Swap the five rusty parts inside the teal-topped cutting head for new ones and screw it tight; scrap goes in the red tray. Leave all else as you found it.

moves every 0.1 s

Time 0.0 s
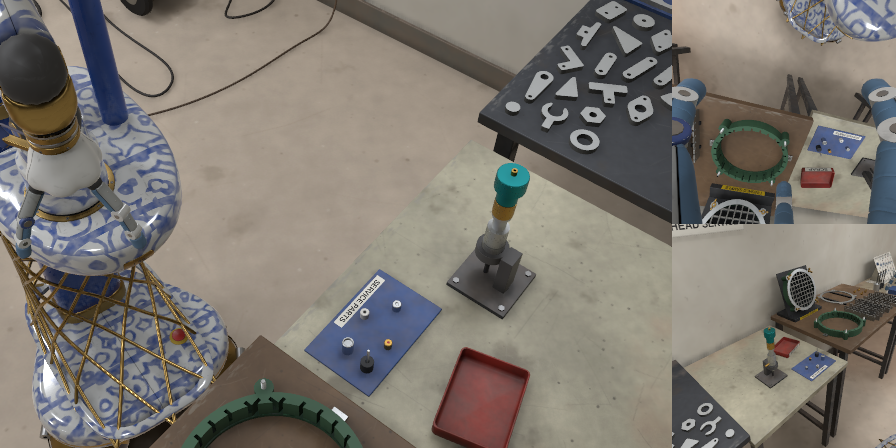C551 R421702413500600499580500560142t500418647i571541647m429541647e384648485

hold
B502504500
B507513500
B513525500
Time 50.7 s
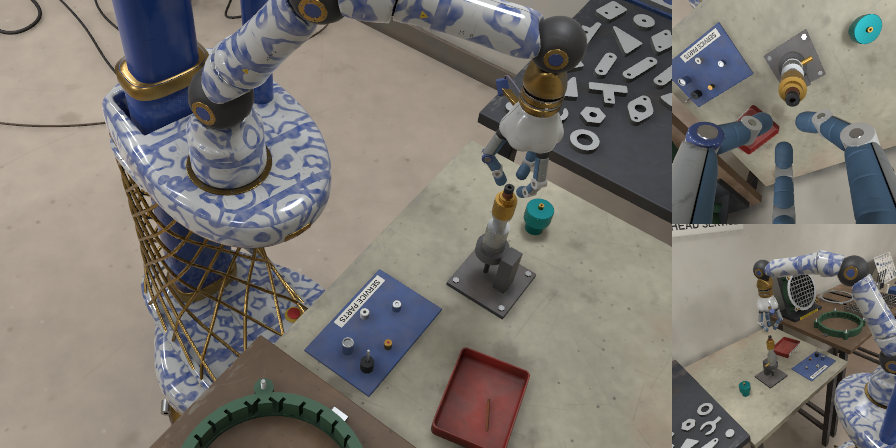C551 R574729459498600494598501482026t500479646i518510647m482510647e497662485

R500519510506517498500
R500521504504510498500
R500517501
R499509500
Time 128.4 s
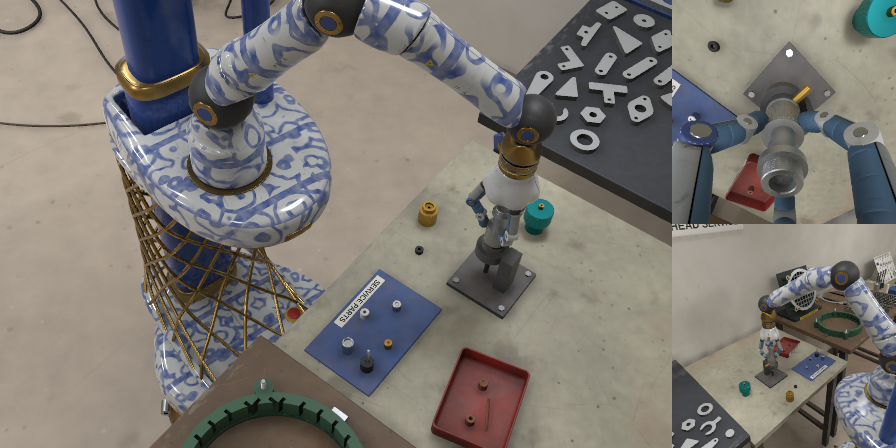C551 R575763462501600500595499469031t500476646i520511646m480513646e503667483

R499498500501444500500
R499498500501445500500
R499498500500445499500
R499498499500445499500
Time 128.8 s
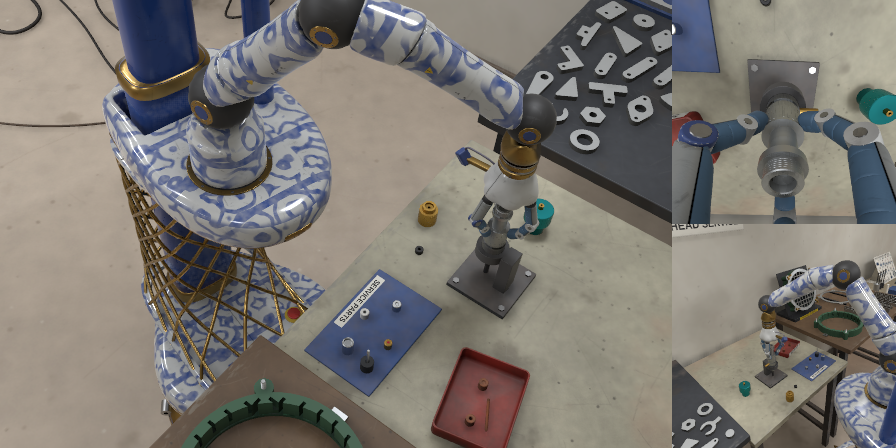C551 R575763463500600500586500550031t500476646i520511646m480513646e502668478

R499498499500445500500
R499498499500445500500i477488487m523485487
R499498499500445499500
R500498499501445499500
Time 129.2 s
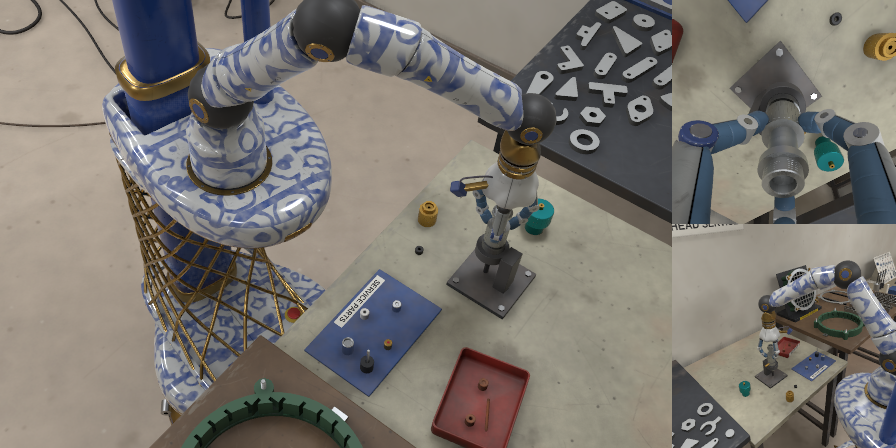C551 R574763463500600500531500595031t500476646i519512646m480513646e500669472

R500498499500445500500
R500498500500445499500
R500498500500449499500
R500498500500468500500
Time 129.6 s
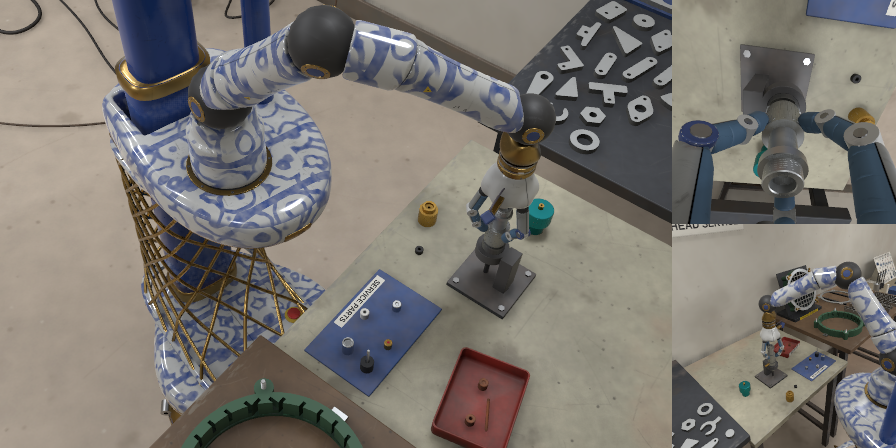C551 R574763462500600500447500585031t500476646i519512646m480513646e498671466

R501498500500489500500
hold
hold
R500500500500500500500
hold
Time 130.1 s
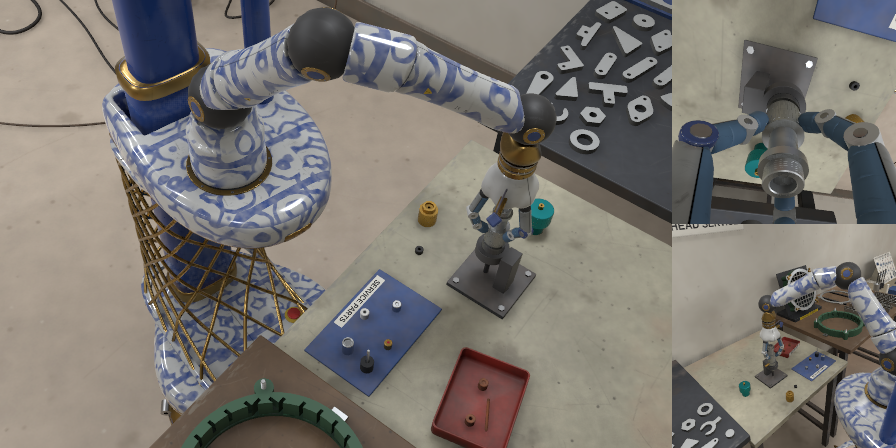C551 R574764462500600500443500582031t500476646i519512646m480513646e498672466

hold
hold
R500500500500500500500
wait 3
R500499500t500513495i484491492m517489492
R501498500500501500500t500504499i495497498m505497498
R501497500t500499500i501500500m499500500
R500498500500501500500t500499500i501501500m499500500
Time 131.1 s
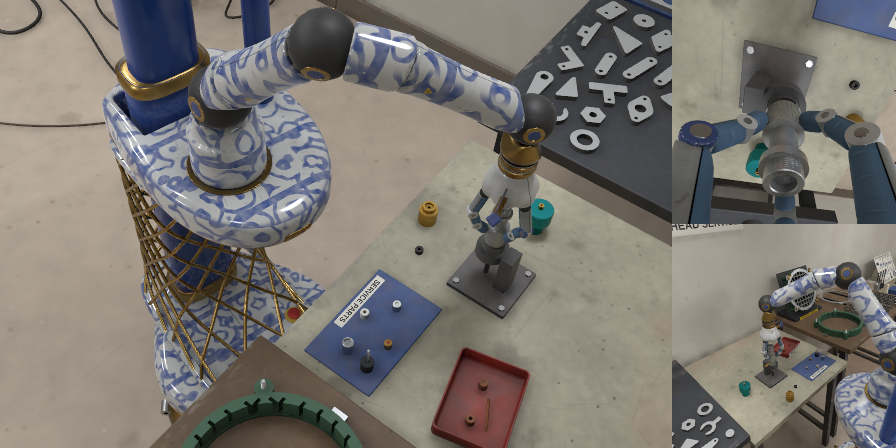C551 R574763462500600500444500583034t500475646i521512647m479514647e498672466

R500499500500502500500t500498500i501501500m498500500
R500499500500507500500t500498499i501501499m498501499
R500499500500526500500t500495500i505503500m495503500
R500500500500545500500m496502500
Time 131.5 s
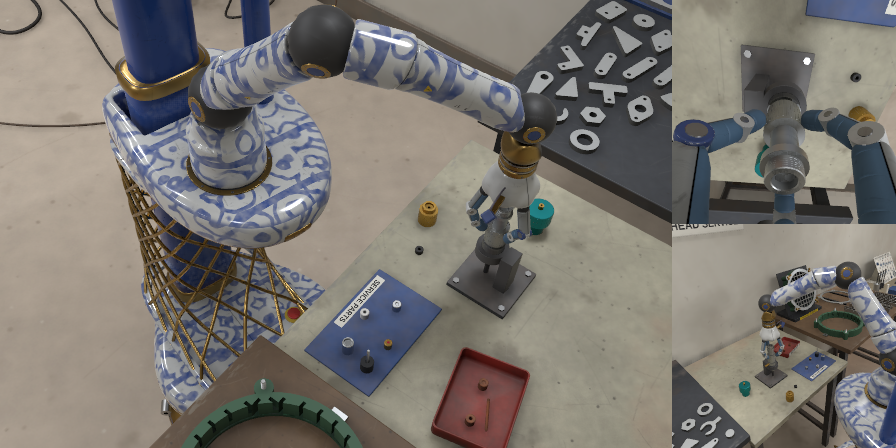C551 R575763462500600500460500592039t500472646i523514646m476514646e498671467

R500501500500553501500
R500500500500554501500
R500500500500554501500i501500500m499500500
R499500500500555501500
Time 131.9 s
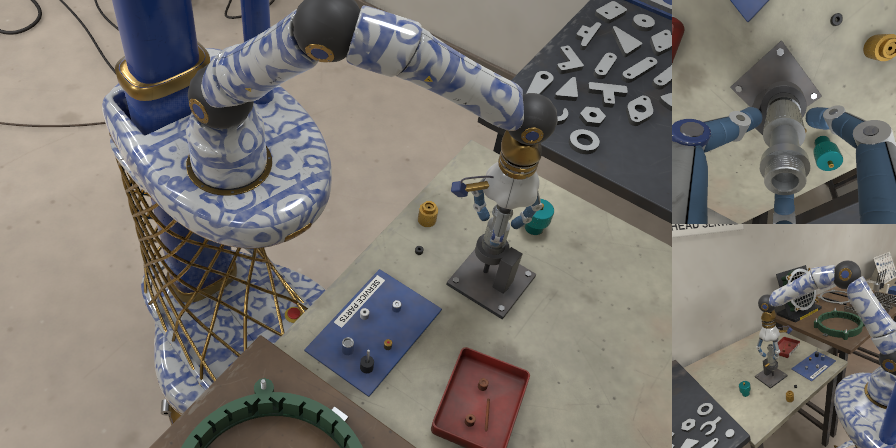C551 R575763462500600500539500592046t500469646i527516647m473516647e500669473

R499500500500555500500
R499500500500554500500
R500500500500554501500
R501499499500555501500
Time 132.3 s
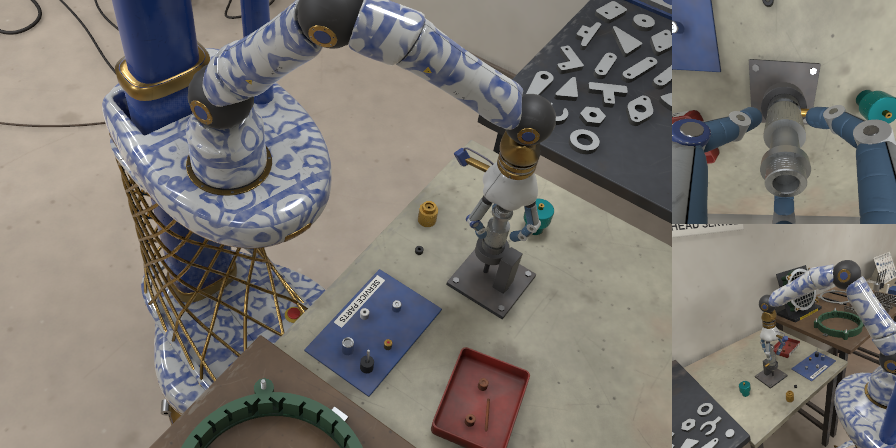C551 R574763462500600500594500533046t500469646i527516647m473516647e502667478

R500499499499555501500
R499500500499554501500
R500500500500554501500
R500500500500554500500
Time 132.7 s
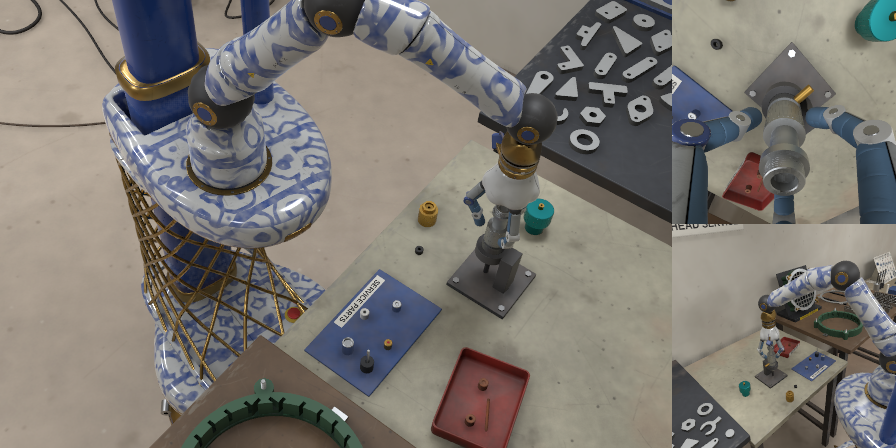C551 R575763462500600500588500453047t500469646i527516647m473516647e504667483

R499500500500555500500
R499500500500555501500
R500500500500554501500
R500500500499554500500
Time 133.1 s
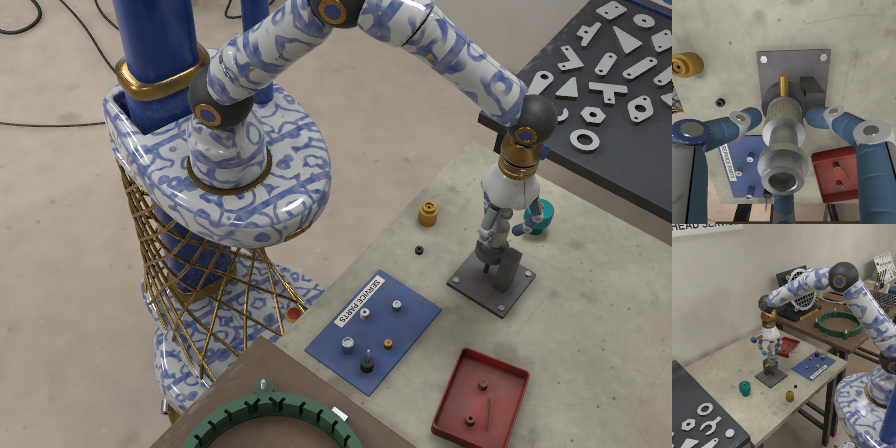C551 R575763462500600500525500403047t500469646i527516647m473516647e505667488

R500500500499555500500
R500500499500555501500
R500500499500554501500
R499500500499550501500
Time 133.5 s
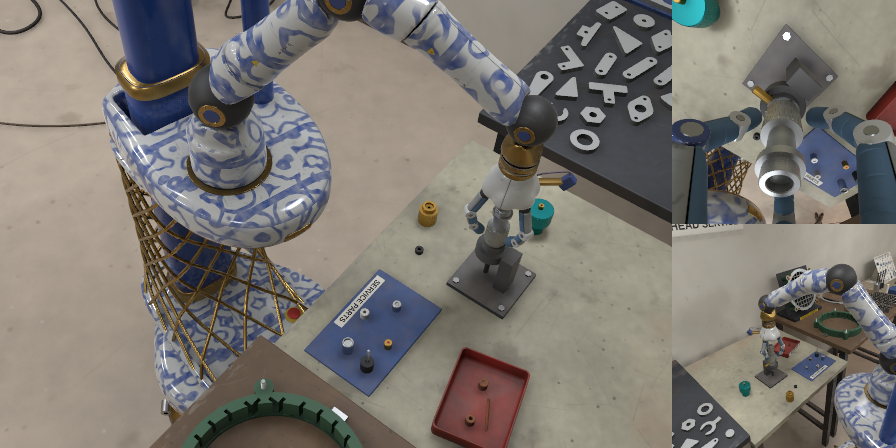C551 R575763462500600500445500417047t500469646i527516647m473516647e507667493

R499500500499531500500
R500500500500511500500
hold
hold
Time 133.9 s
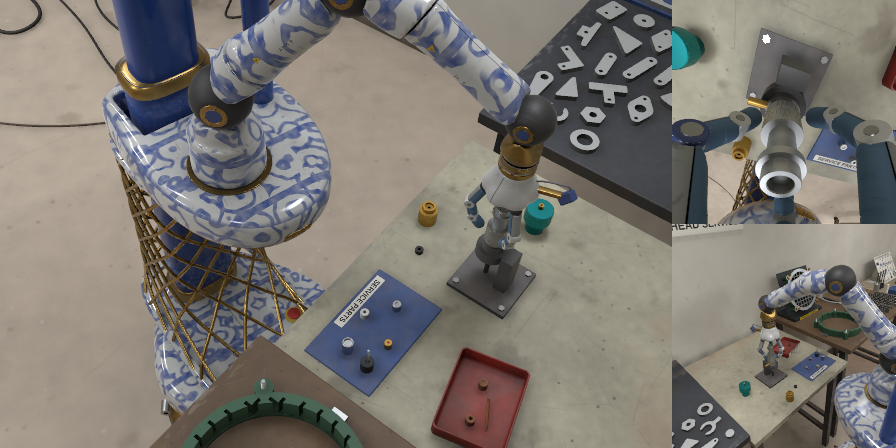C551 R574763462500600500424500435047t500469646i527516647m473516647e508667495

Rt500502500i498499500m503498500
Rt500504500i496497500m504497500
Rt500504500m504497500
Rt500504500i496497500m505497500
